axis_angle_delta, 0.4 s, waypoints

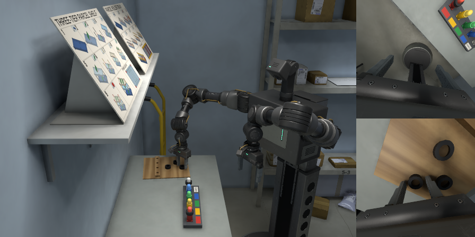R 368 -480 27, -1 0 -100, 30 -95 0, 51. L 369 117 286, 0 0 -100, 0 -100 0, 110. Base. Camera 1267 1041 1060, -46 -80 -37, -87 50 -1

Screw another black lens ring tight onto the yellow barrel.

right position: 0.0 0.0 -0.6; rotation: -0.03 -0.96 -0.29 0.1
left position: 0.0 0.0 0.0
base: 0.0 0.0 0.0
